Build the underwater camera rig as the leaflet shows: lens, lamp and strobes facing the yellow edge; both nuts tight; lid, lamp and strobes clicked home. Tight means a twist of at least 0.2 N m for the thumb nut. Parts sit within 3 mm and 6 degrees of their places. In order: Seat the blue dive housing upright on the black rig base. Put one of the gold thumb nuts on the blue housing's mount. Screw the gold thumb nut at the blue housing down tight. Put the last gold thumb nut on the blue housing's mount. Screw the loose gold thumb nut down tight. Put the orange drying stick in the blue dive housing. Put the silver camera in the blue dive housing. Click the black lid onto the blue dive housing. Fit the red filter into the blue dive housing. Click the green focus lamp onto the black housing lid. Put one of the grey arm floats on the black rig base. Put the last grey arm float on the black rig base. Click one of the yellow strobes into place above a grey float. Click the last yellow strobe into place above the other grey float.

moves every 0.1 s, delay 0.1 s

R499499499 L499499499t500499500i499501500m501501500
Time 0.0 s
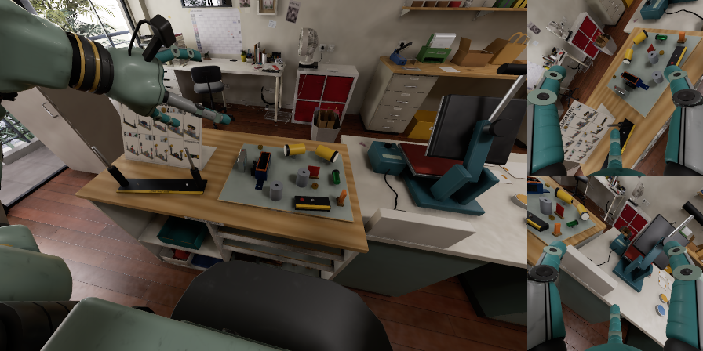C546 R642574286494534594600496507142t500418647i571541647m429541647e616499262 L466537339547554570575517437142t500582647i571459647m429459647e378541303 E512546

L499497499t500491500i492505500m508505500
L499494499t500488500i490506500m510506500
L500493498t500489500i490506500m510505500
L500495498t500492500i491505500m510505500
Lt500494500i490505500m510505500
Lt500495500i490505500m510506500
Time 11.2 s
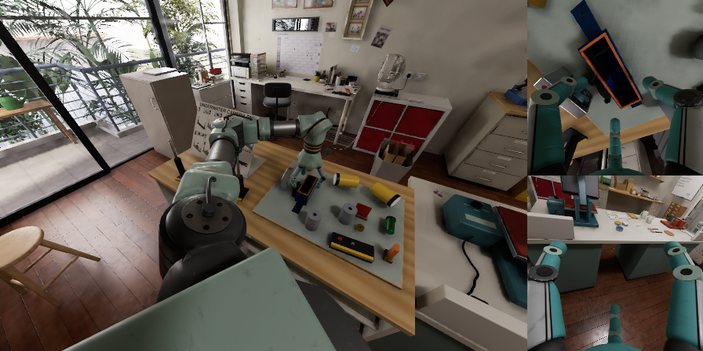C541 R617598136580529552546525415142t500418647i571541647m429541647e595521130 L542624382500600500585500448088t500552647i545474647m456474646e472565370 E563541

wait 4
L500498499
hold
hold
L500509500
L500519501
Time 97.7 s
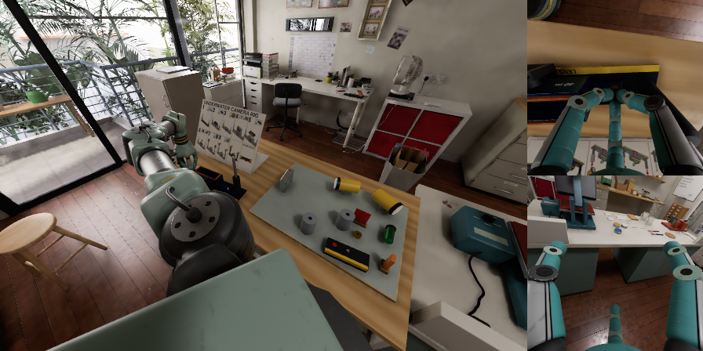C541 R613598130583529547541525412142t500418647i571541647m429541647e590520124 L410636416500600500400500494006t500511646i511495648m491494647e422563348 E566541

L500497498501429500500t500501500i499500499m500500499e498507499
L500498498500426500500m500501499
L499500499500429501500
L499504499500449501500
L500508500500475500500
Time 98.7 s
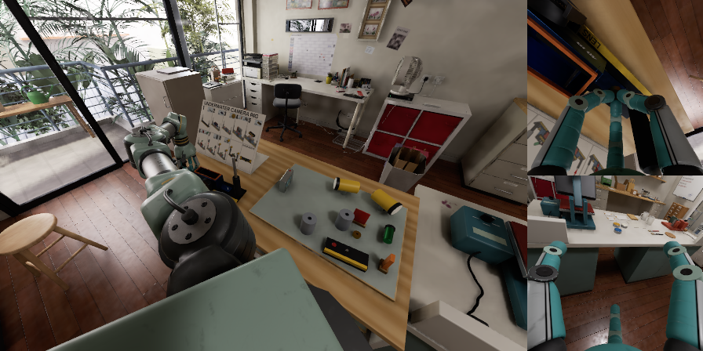C541 R612599130583529547541526412142t500418647i571541647m429541647e590521125 L410637417499600500424500435005t500512646i508495646m490496646e422565349 E566541

L499504499499572500500t500499500i502498502m500497502
L499500499499553500500
L499496499499526500500i503498502m500496502
L499495499499489500500i503498502
L500496499500458500500m500496501
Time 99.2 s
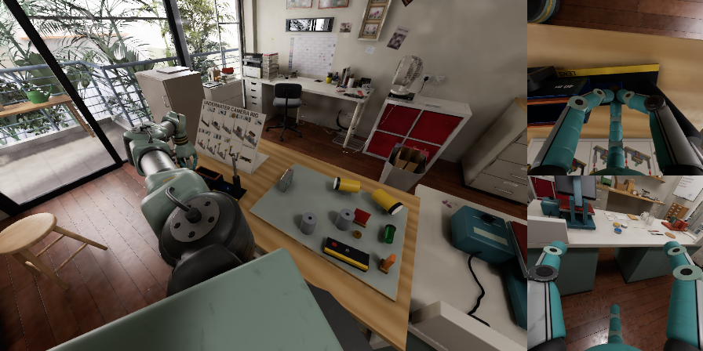C541 R612598130583529547541525412142t500418647i571541647m429541647e590520125 L410636416500600500400500503006t500511647i510494647m490495647e423563349 E566541

L500497499501438500500i500501500m500499500e498504499
L500497498501429500500i499501499m500501499
L500497498501426500500m500502499
L499499498500429500500e500507500
L499504499500448500500
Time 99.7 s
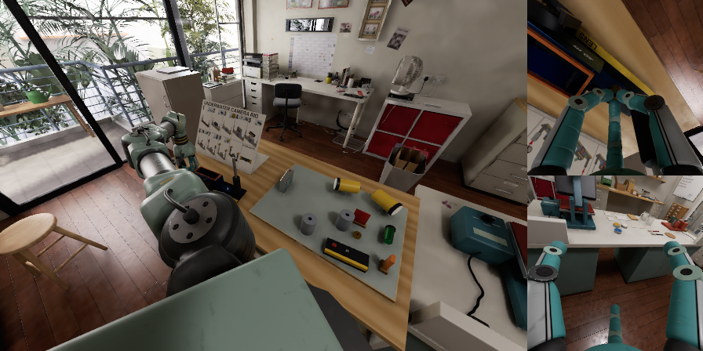C541 R613599130583529547541525412142t500418647i571541647m429541647e590521125 L410636416500600500433500426006t500511647i510494647m491494647e422564348 E566541

L499508500500475500500
L499507499500513500500
L499505499500543500500
L499505499499564500500m500499501
L498505499499572500500e501499502
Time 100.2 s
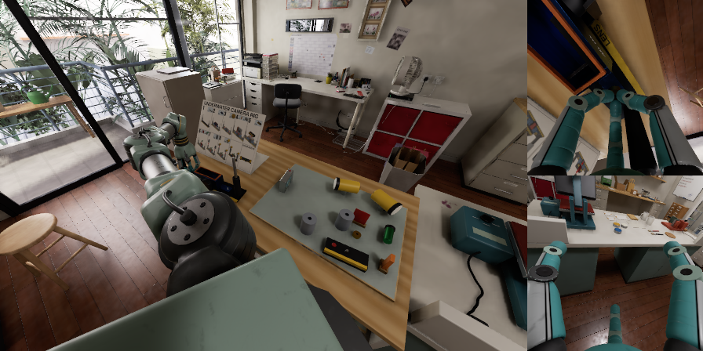C541 R612599130583529547541526412142t500418647i571541647m429541647e590521125 L410637417500600500439500421005t500511647i509495646m490495646e422566349 E566541

L498505499499575500500i501499501e500499499
L499504499499572500500e499501498
L499500499499553500500i502499502m501497502e499498498
L499496499499527500500
L499495499500489500500i502498502
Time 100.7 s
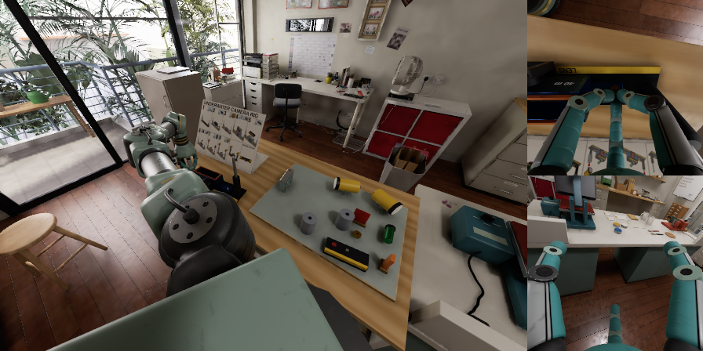C541 R612598130583529547541525412142t500418647i571541647m429541647e590520125 L410636416499600500400499500005t500511647i509495646m490496646e422564349 E566541

L499496499500458500500m501496501
L499497499500437500500i500500499m500499500
L499497498500429500500m500501499
L500498498500426500500
L500499499501429500500e498506497
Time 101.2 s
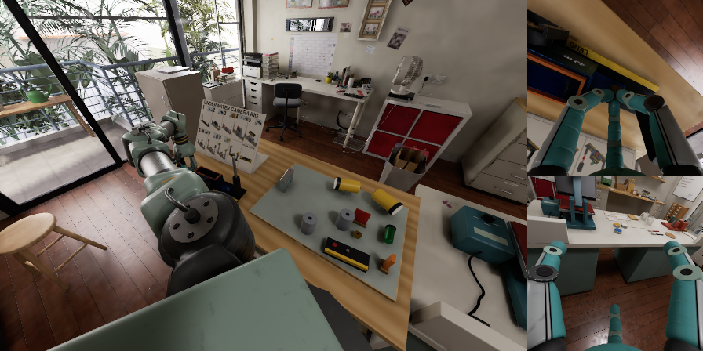C541 R613598130583529547541525412142t500418647i571541647m429541647e590520125 L410635416500600500419500441006t500511647i510494647m491493647e422564349 E566541

L500504499500448500500
L499507499500475500500
L499507499500513500500
L499505499500544500500
L499505499500564500500i500500501m499500501
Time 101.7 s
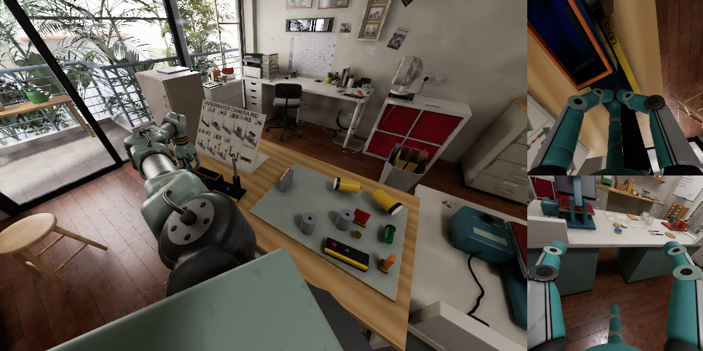C541 R612599130583529547541525412142t500418647i571541647m429541647e590521125 L410637416500600500453500412006t500511647i509494646m491495646e422566349 E566541

L499505499499573500500e500499499
L499505499499575500500
L499504499499572500500
L498500499499553500500i502500502
L499496499m500497502
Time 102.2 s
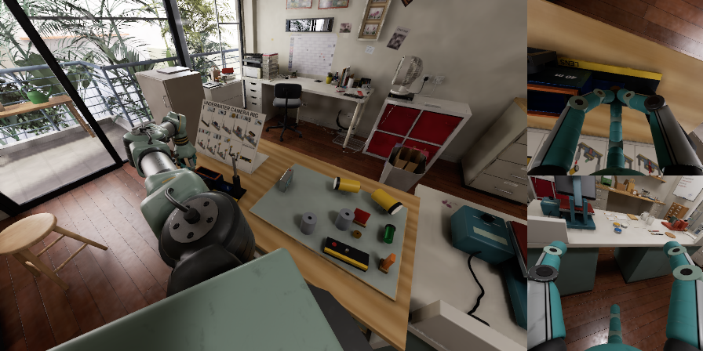C541 R612598130583529547541526412142t500418647i571541647m429541647e590520125 L410636417500600500401500489005t500512647i508495646m490496646e422564349 E566541

L499495499t500498499i503499502
Lm500497501
Li501500500m500499500
Lt500501500i500500499m500501499
hold
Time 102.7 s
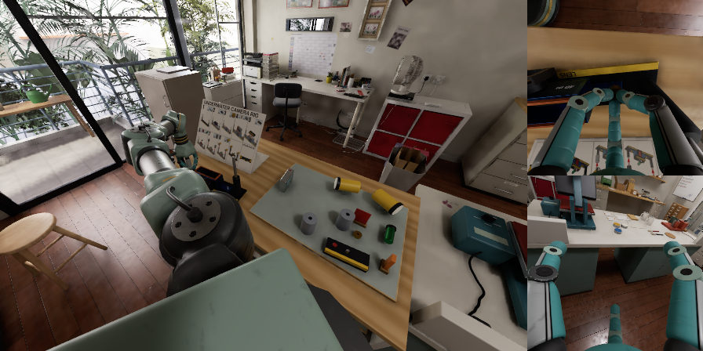C541 R613598130583529547541525412142t500418647i571541647m429541647e590520125 L410636416499600500400499506006t500510646i510494648m490493647e422562348 E566541

hold
L499499499500477500500
L499499499500454500500e500506498
L499499499501434500500
L500498499501428500500
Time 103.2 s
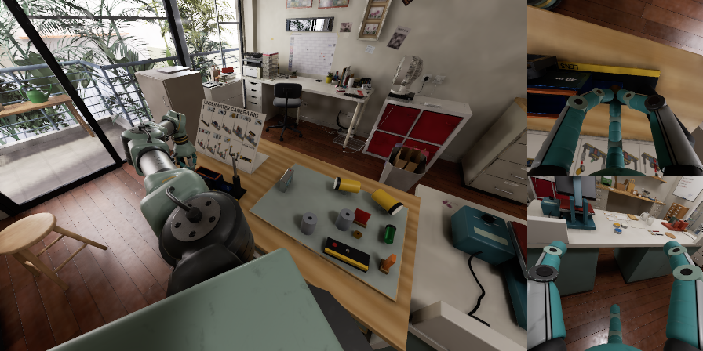C541 R613598130583529547541525412142t500418647i571541647m429541647e590520125 L410635416499600499402499478007t500512646i510495647m490494647e422563348 E566541

L499498499500426500500
L500499499500430500500
L500503500500449500500
L500508499500475501500
L499507499500512500500e502507500
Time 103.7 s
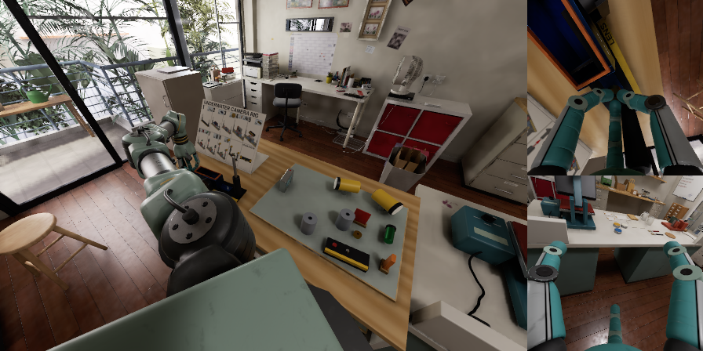C541 R613598130583529547541525412142t500418647i571541647m429541647e590520125 L410636416500600500458499409007t500512646i510495647m490494647e422565348 E566541

L499505499500543500500
L498505499500564499500i500499501
L498505499499573499500m501499501
L498505499499575500500t500499500m501498501
L499504499499572500500
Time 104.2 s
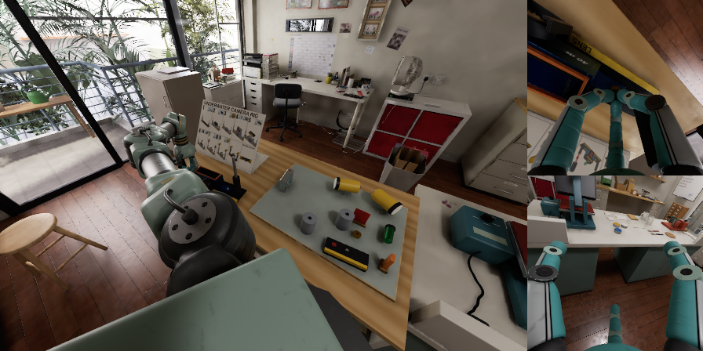C541 R612598130583529547541526412142t500418647i571541647m429541647e590520125 L410637417500600500412500452006t500512646i509495646m489496646e422565349 E566541

L499500499499553500500e500498500
L499496499499527500500i501499502m502497502
L499495499500489500500t500498500i502498502
L500496499500458500500i502499501m502496501
L499497498500437500500t500499500i500500499m501499500
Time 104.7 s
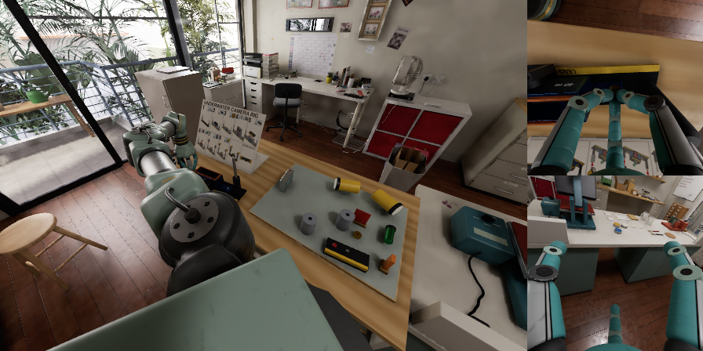C541 R613598130583529547541525412142t500418647i571541647m429541647e590521124 L411636416500600500400500494006t500511647i510494648m491494648e423564348 E566541

L500497498500428500500t500501500m499501499e500505499
L500498499500426501500t500501500
L500499499501429501500
L499504499500449501500
L499507499501475500500
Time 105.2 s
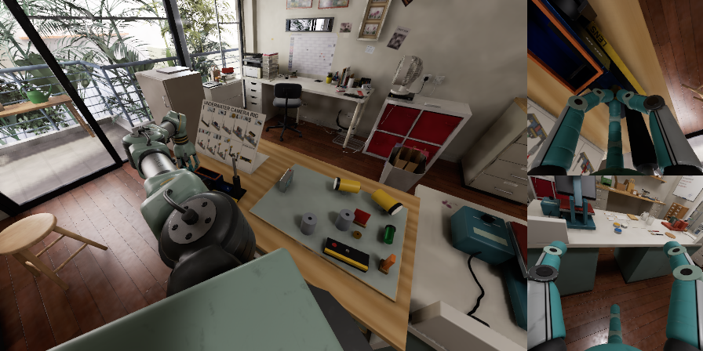C541 R612598130583529547541525412142t500418647i571541647m429541647e590521125 L411636416499600500449499414006t500511647i509494646m491494647e422565348 E566541

L499507499500513500500
L499505499500543499500e501503500
L498505499499564499500e502501500
L499505499499572499500i501500501e501500502
L499505499499575500500e500498501
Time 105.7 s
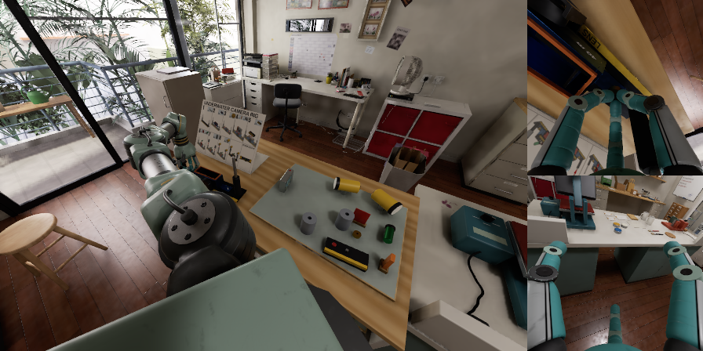C541 R612598130583529547541526412142t500418647i571541647m429541647e590520125 L410637417500600500424500435005t500511647i509495646m490496646e422565349 E566541

L499504499499572500500e501497501
L499500499499553500500i502499502
L499496499499527500500m501497502
L499495499500489500500
L499496499500458500500m501497501
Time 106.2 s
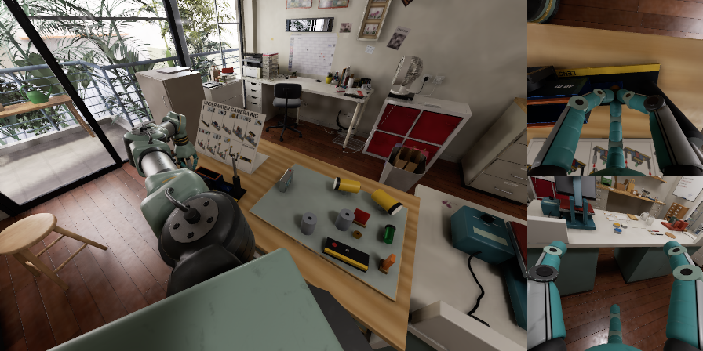C541 R612598130583529547541525412142t500418647i571541647m429541647e590520125 L410636416500600500400500503006t500511647i509495647m490495647e423564349 E566541

L499497498500437500500m500499500
L499497498500429500500i500500499m500501499e500506499
L500498499500426501500
L500499499501429501500
L499504499500448501500
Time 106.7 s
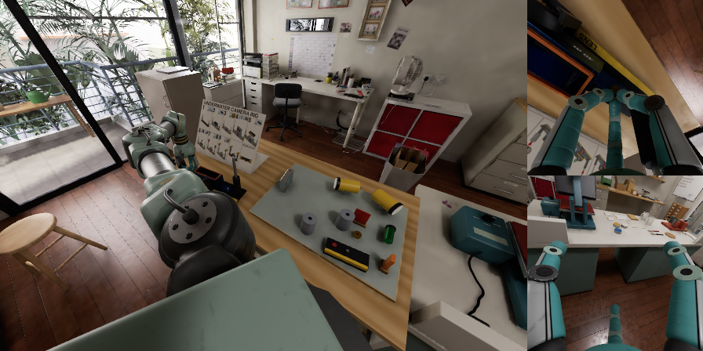C541 R612598130583529547541525412142t500418647i571541647m429541647e590520125 L410636416500600499433499426006t500511647i510494647m491494647e422565348 E566541

L499507499500475500500
L499507499500513499500
L499505499500543499500i500499501
L499505499500564500500i500499501e499500500
L499505499499573500500m500499501
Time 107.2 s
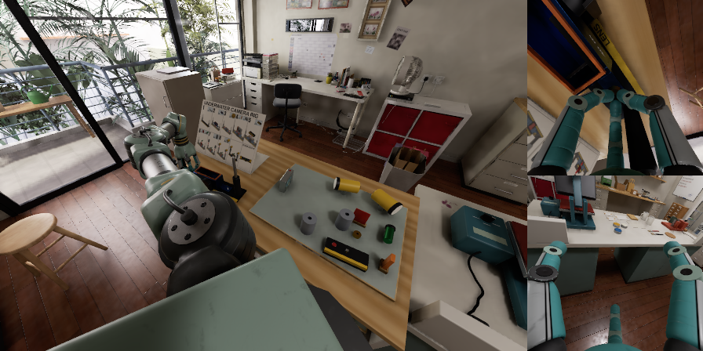C541 R612599130583529547541526412142t500418647i571541647m429541647e590520125 L410637417500600500439500421005t500511647i509495646m490496646e423566349 E566541

L499505499499576500500
L499504499499572499500m501498502
L499500499499553499500i502498502m501497502
L499496499499526500500
L499495499500489500500t500498499m501496501e497500499
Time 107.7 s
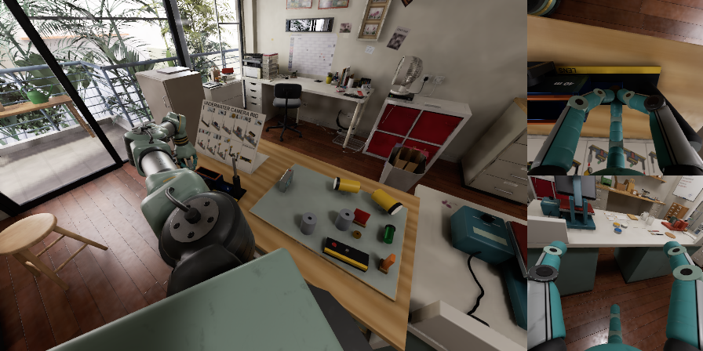C541 R612598130583529547541525412142t500418647i571541647m429541647e590521125 L410637416500600500400500500006t500512647i509495646m490496646e423564349 E566541

L500496499500458500500t500499500m501496501e498504497
L500497498500437500500m500499500
L499498498500429500500i500501499m499501499
L499498498500426501500
L499499499500429501500
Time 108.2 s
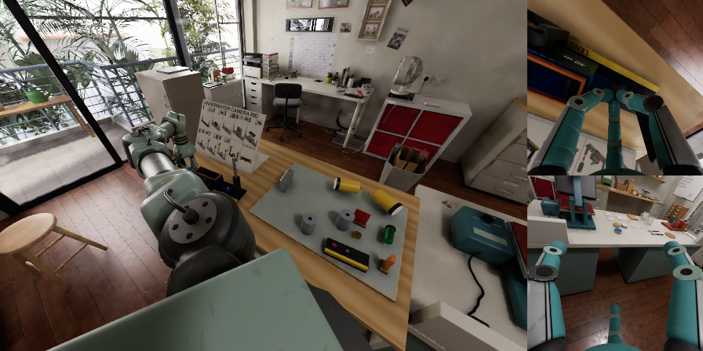C541 R613598130583529547541525412142t500418647i571541647m429541647e590521125 L410636416500600500419500441006t500511647i510494647m491494647e422565348 E566541

L500503499500448501500
L500507500500475500500e503509500
L500507499500513500500
L499505499500544499500
L498505499500564499500i500499501
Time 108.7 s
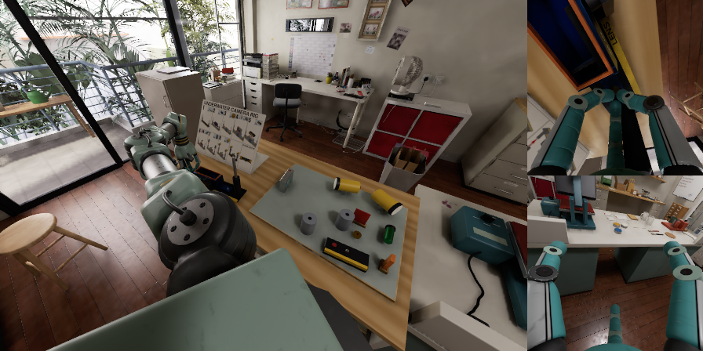C541 R612599130583529547541525412142t500418647i571541647m429541647e590521125 L410637416499600500453500412006t500511647i509495646m490495646e423566349 E566541

L498505499499573499500t500500499i501499501m501499501
L499505499499575500500e500499500
L499504499499572500500
L499500499500553500500i501498502m502498502
L499496499500526500500
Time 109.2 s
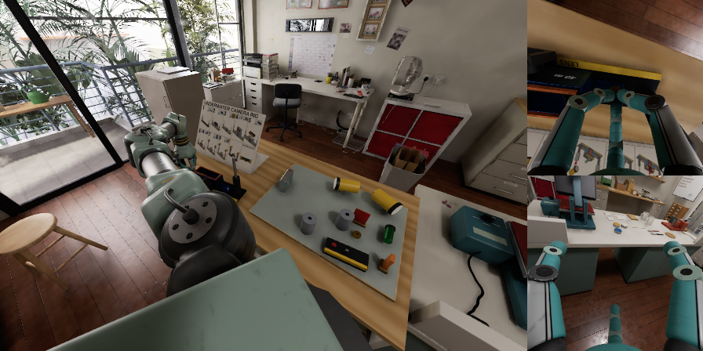C541 R612599130583529547541526412142t500418647i571541647m429541647e590521125 L410637417500600500401500489006t500512647i509496646m490496646e423565349 E566541

L499495499500489500500
L499496499499458500500i501498501m502497501
L500497498500437500500i501500500m500499500e500504501
L500497499500429500500i500501499m499501499
L500498499501426500500
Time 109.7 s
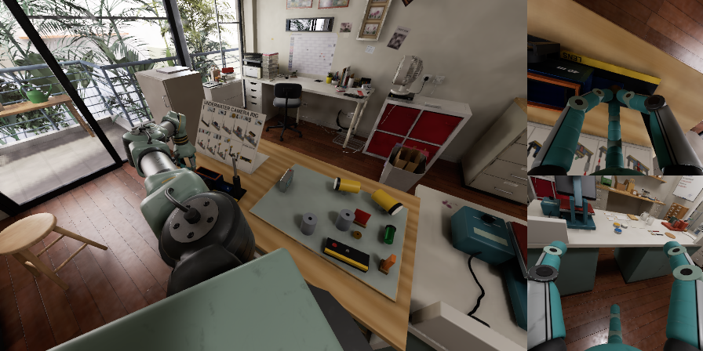C541 R613598130583529547541525412142t500418647i571541647m429541647e590521124 L410636416500600500409499459006t500511646i510494647m491493648e422564348 E566541

L499499499500429500500
L499504499500448500500
L499507499500475500500
L500507499500513500500e501507500
L499505498500544500500
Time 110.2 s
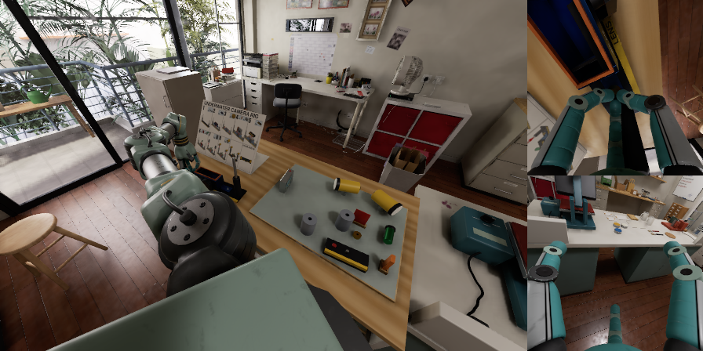C541 R612599130583529547541525412142t500418647i571541647m429541647e590521124 L410638416500600500461500408005t500511646i509496646m490495646e423566349 E566541

L499505498500564500500
L499505499499573500500i501499501
L499505499499575500500m501498501
L499504499499572500500e501499502
L499500498499553500500i502498502
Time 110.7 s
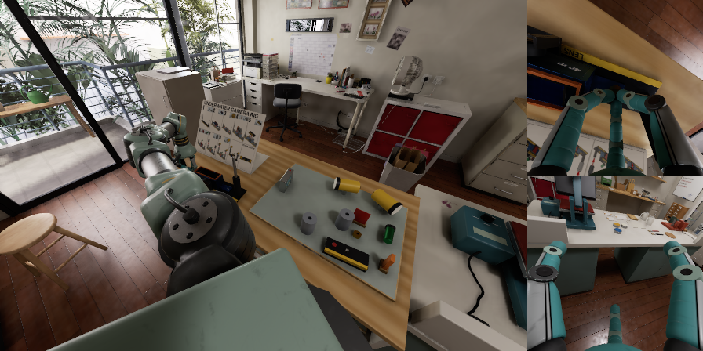C541 R612598130583529547541526412142t500418647i571541647m429541647e590520125 L410637417500600501404500471005t500512646i509496646m489496646e422564349 E566541

L499496498t500499501m502496502
L499495499499512500500
hold
hold
Lt500500499i500500499m500501499
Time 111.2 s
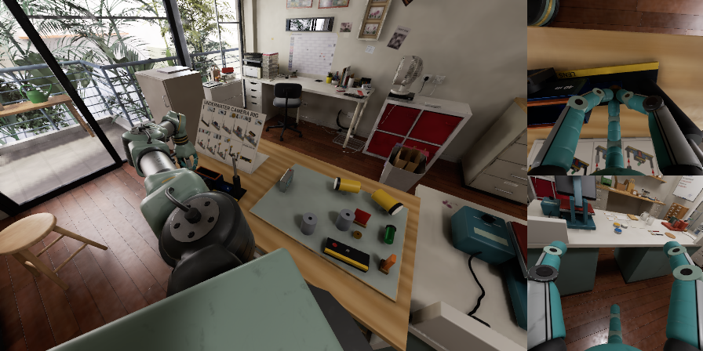C541 R613598130583529547541525412142t500418647i571541647m429541647e590520125 L411636416500600500400500506007t500511647i510494647m491492648e422563348 E566541

Li499501499m499502499
hold
L499499499500488500500
L499499499500465500500
L499499499500444500500
L499498499501431500500e498505497
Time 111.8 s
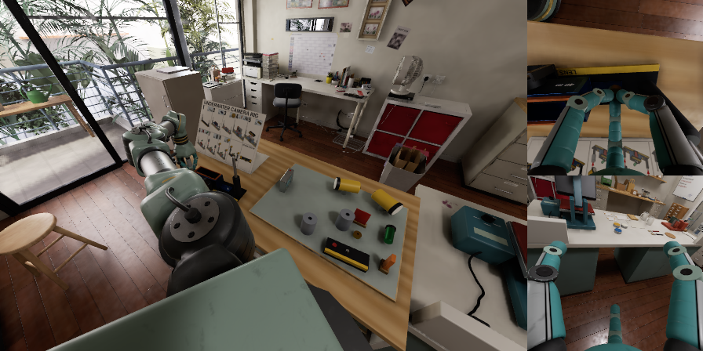C541 R613598130583529547541525412142t500418647i571541647m429541647e590520125 L410636416500600500400500495006t500511646i509495647m490494647e423563349 E566541

L500498499501427500500
L500498498501426500500
L500501498500438500500
L499506499500460500500
L499508499500494500500
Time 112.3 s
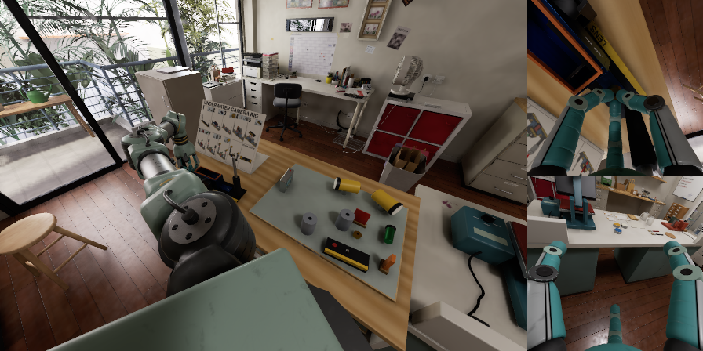C541 R613598130583529547541525412142t500418647i571541647m429541647e590521125 L410636416500600500448500414006t500511646i509495646m490494647e422565348 E566541

L499506500500529500500e503505502
L499505499500555500500
L499505499499569500500
L499505499499574500500i501499501
L499505499499576500500t500500501
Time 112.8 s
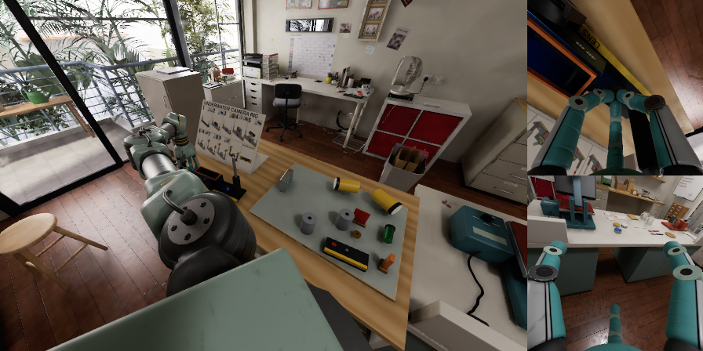C541 R612599130583529547541526412142t500418647i571541647m429541647e590521125 L410637417499600501425500434005t500511646i508495646m490495646e422566349 E566541

L499503499499564499500i502499501m501498501e501499501
L499498499499542499500
L499495499499507500500i503499502
L499495499500472500500m501497501
L500496499500446500500t500500499i501500500
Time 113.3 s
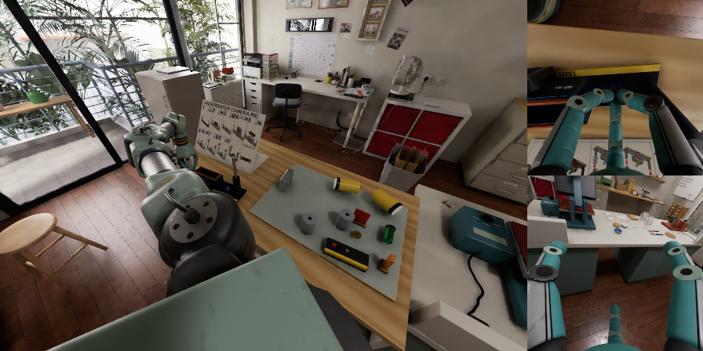C541 R613598130583529547541525412142t500418647i571541647m429541647e590521125 L410637416500600500400500503006t500511647i510494647m491495647e422564349 E566541

L499497499500432500500i499500499m500501500e500505498
L500498499500427500500
L500498499500426501500
L499501499500438501500
L499506499500460501500
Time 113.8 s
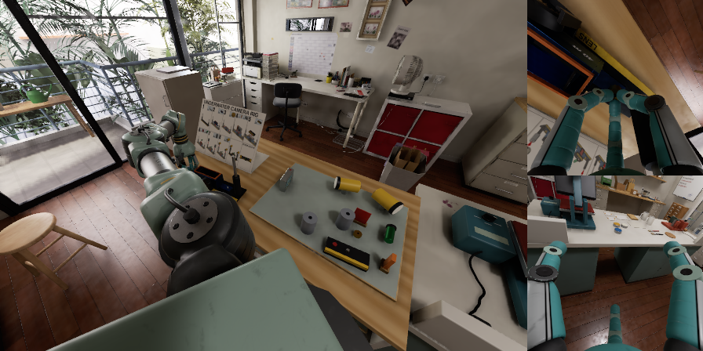C541 R612597130583529547541525412142t500418647i571541647m429541647e590520125 L410635416500600499433500426006t500511646i510494646m491494647e422564348 E566541

L499508499501494500500
L500506499500529499500
L499505498500555499500e500502499
L499505499499569499500e502501499
L499505499499574500500m500499501
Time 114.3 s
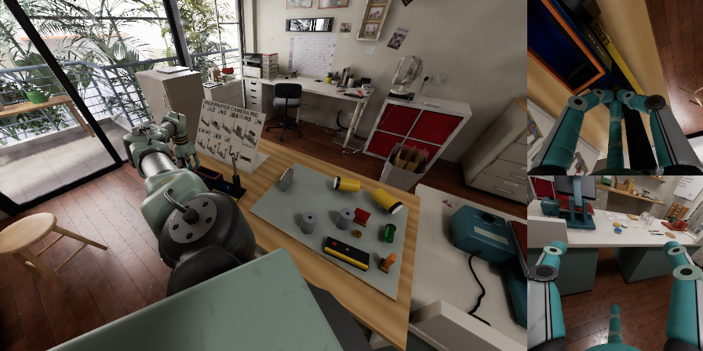C541 R612598130583529547541526412142t500418647i571541647m429541647e590520126 L410636417499600500439500421006t500511646i509494646m490495646e422564349 E566541

L499505499499576500500i501500501m500498501
L499502498499564500500t500499500
L499498498499541500500i502500502m500497501
L499496498499507500500t500498500
L499496499500472500500m501496502e498500498
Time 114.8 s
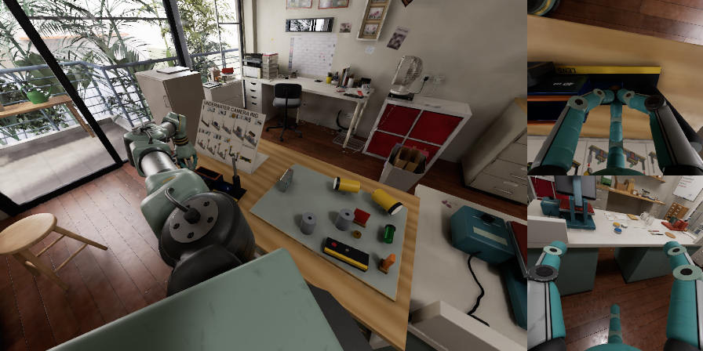C541 R612598130583529547541525412142t500418647i571541647m429541647e590520125 L410637416500600500400500501006t500512647i508495646m490496646e422564349 E566541

L500496499500446500500m501499501e500504500
L500497499500432500500m500501500e501506498
L500497498500427500500t500501500i500500499
L499498498500426500500i499500499m500501499
L499501499500438501500
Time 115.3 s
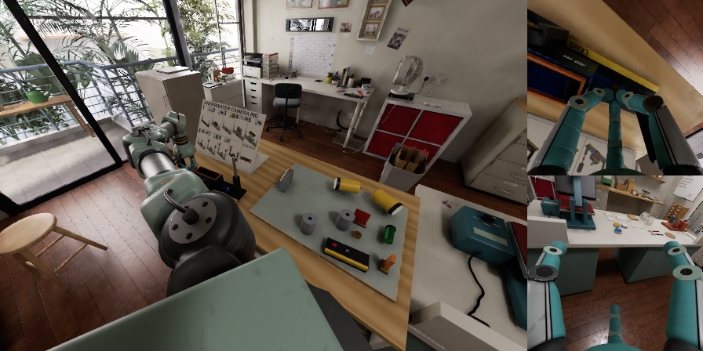C541 R613598130583529547541525412142t500418647i571541647m429541647e590521125 L410636416500600500419500441006t500510647i510495647m490494647e422565348 E566541

L499506500500460500500
L499508500500494500500
L500506499500529500500e501505500
L499505498500555500500
L499505499500570500500i501499501
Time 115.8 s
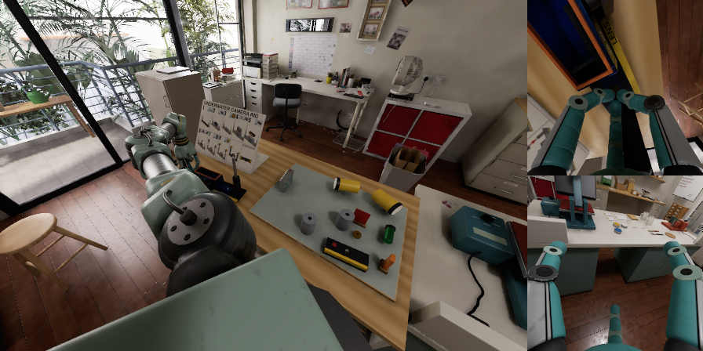C541 R612599130583529547541525412142t500418647i571541647m429541647e590521125 L410637417500600500453500412005t500511647i509495646m490496646e423566349 E566541

L498505499499575499500m501498501
L499505499499576499500i502498501
L499502499499563500500i502498502
L499498499499541500500m502497502
L499495499499507500500i502497502m502496502e499498498
